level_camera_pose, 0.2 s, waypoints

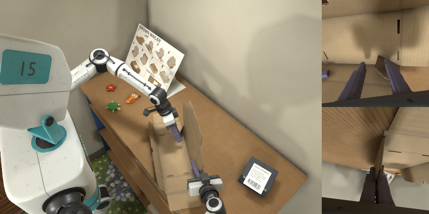R 146 925 477, -16 43 89, -99 -2 -16, 3. L 81 925 623, 37 92 -17, -16 24 96, 45. Base. Camera 979, 0 75 66, 100 0 0
R537731369484543589401498484003 L520731406537592483484524596045 B500500500

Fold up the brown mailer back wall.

R537733369485543589401498484001 L526731403537591483484524596045
